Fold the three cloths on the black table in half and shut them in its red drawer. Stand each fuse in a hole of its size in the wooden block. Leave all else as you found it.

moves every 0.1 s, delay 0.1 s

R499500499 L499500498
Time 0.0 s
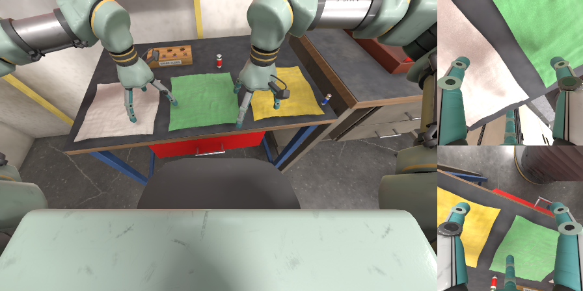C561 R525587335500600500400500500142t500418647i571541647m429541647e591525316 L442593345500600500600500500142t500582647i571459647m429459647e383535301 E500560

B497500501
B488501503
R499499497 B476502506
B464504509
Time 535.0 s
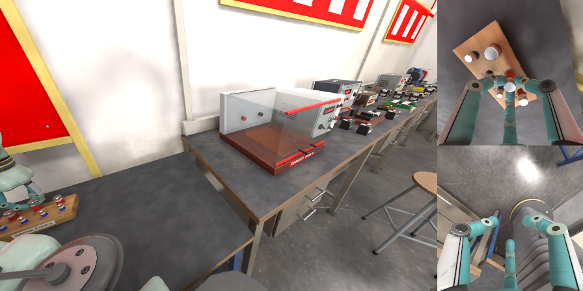C530 R604590276501600500434500425050t500467646i529516647m472517647e622514210 L337611344500600500446500584015t500516645i514492646m486492646e371560282 E540530

L500505498
L500504498
L500504498
L500503499
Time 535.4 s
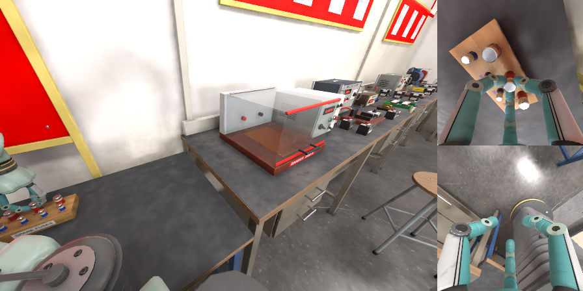C530 R604590276501600500434500425050t500467646i529516647m472517647e623514210 L337614343500600500446500584015t500516645i514492646m486492646e371561282 E540530

L500502499
L500501499
L500501499
hold
L500502499
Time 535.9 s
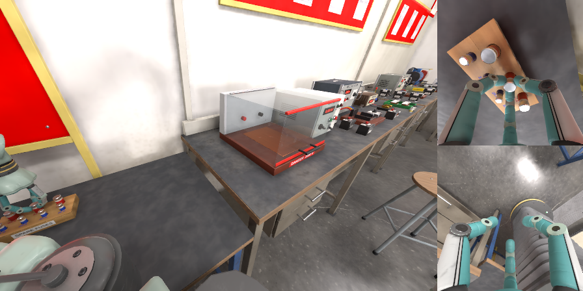C530 R604590276501600500434500425050t500467646i529516647m472517647e622514210 L337615343500600500446500584015t500516645i514492646m486492646e371562282 E540530

hold
L500499499
hold
hold
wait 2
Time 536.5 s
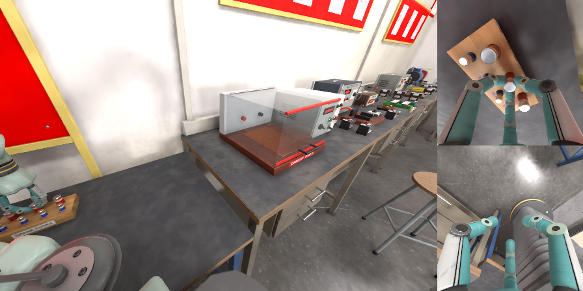C530 R603590276501600500434500425050t500467646i529516647m472517647e622514211 L337615344500600500446500584015t500516645i514492646m487492646e370562282 E540530

hold
Lt500484491i480511487m521513486
Lt500495498i493504497m508505497
Lt500501500i501500500m499500500
Lt500502500i502499500m498499500
Lt500503500i502498500m497498500
Lt500503500i503498500m497498500
Lt500507500i506496500m494496500
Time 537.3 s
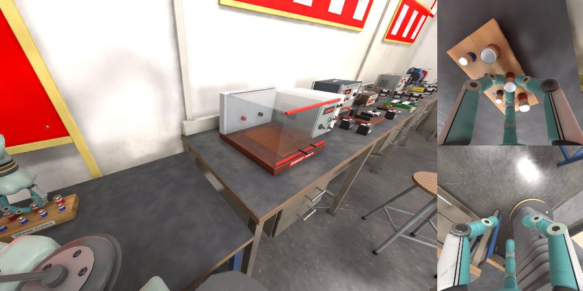C530 R603590276501600500434500425050t500467646i529516647m472517647e622514210 L337615344500600500446500584022t500519646i516491646m484490646e370562282 E540530

hold
hold
Lt500502501
hold
hold
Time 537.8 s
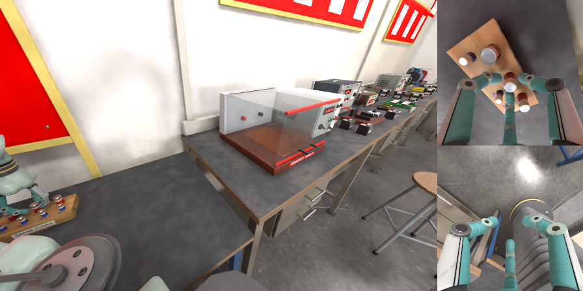C530 R604590276501600500434500425050t500467646i529516647m472517647e622514210 L337615344500600500446500584035t500526647i522487646m478487646e371562282 E540530

L501497499
L501494499i500500501
L501489499
L500483498
L500479498
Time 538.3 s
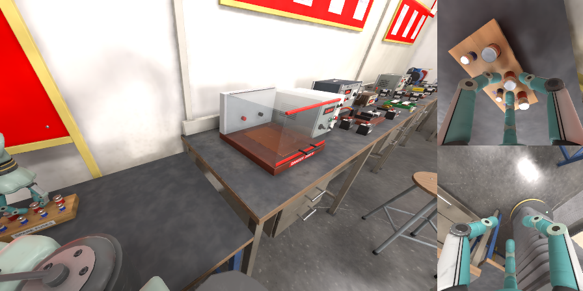C530 R604590276501600500434500425050t500467646i529516647m472517647e623514210 L337613344500600500446500584036t500526647i522487647m478487646e371561282 E540530

L500477498
L500478499
L500484499
hold
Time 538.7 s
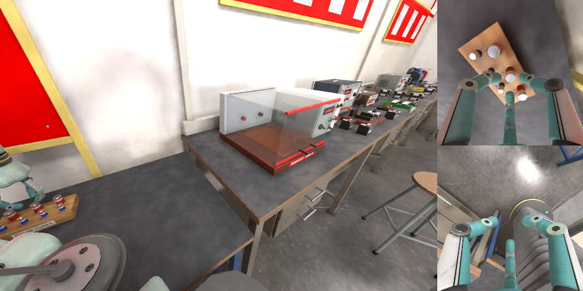C530 R604590276501600500434500425050t500467646i529516647m472517647e622514210 L337607343500600500446500584035t500526647i522487647m478487646e371557282 E540530

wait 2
L500498499
hold
L503495498501501500500t500508500i507496500m493496501
L508489497t500516500i515492500m485492501
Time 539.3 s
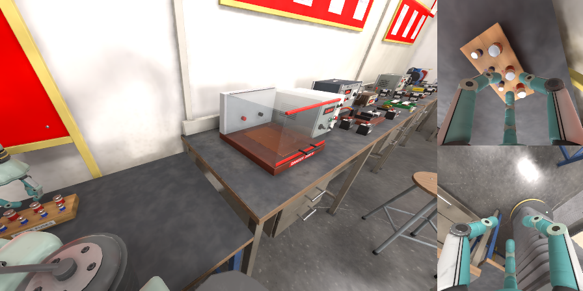C530 R604590276501600500434500425050t500467646i529516647m472517647e622514210 L337605344500600500446500584036t500526647i522487647m478487646e371555282 E540530

L515481494501502500500t500520499i519489499m481490500
L524473492500503500500t500515500
L533470489500504499500e499488483
L541470488500505499500i503498500
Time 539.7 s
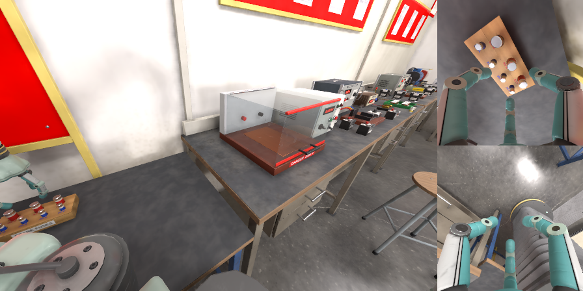C530 R604590276501600500434500425050t500467646i529516647m472517647e623514210 L342600342500600500448499585076t500547647i540477646m460477647e371553279 E540530

L547473487500506499500m499499500
L551476487500506500500
L555479486500506500500
L558481486500506500500e500498486
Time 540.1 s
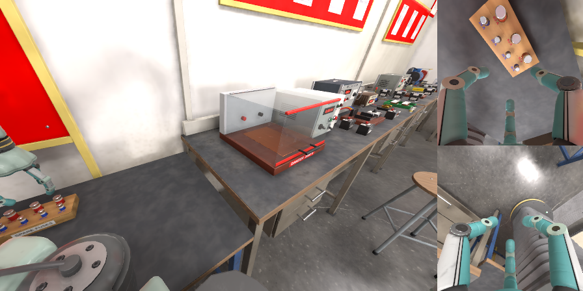C530 R604590276501600500434500425050t500467646i529516647m472517647e622514210 L357591339500600501454499589080t500548647i542476646m458476647e370550272 E540530

L559484486500506499500
L557488487500506499500
L551492488500505499500
L542495490
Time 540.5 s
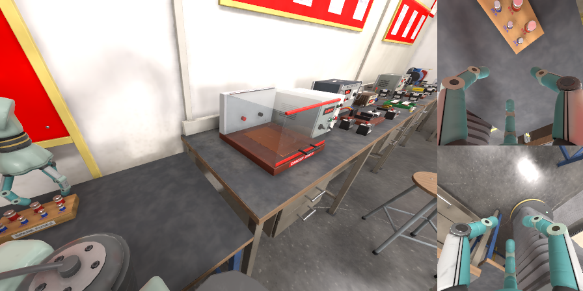C530 R603591276501600500434500425050t500467646i529516647m472517647e622514211 L375587335500600501460499591080t500548647i542476647m458476647e370549268 E540530

L530497493500502499500
L517497495
hold
hold
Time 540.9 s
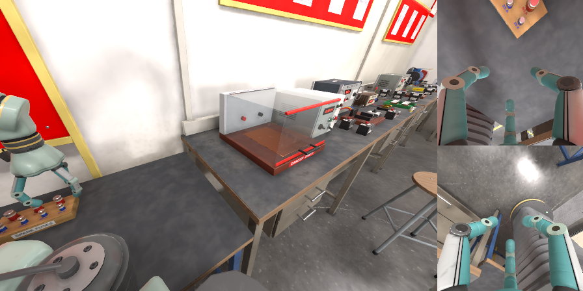C530 R603591276501600500434500425050t500467646i529516647m472517647e622514211 L385586333500600501462499592080t500548647i542476647m458476647e370550268 E540530

hold
L500499499
hold
hold
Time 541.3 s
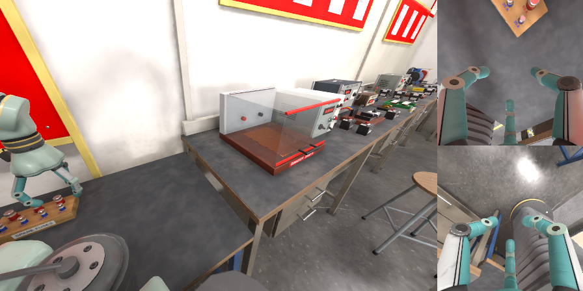C530 R603591276501600500434500425050t500467646i529516647m472517647e622514211 L385586333500600501462500592080t500548647i542476647m458476647e370550268 E540530

L500499499
L500499499
hold
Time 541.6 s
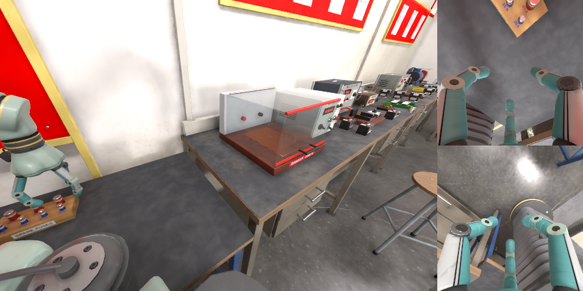C530 R603591276501600500434500425050t500467646i529516647m472517647e622514211 L385586333500600501462500592080t500548647i542476647m458476647e370550268 E540530

L500499499
hold
hold
hold
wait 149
done
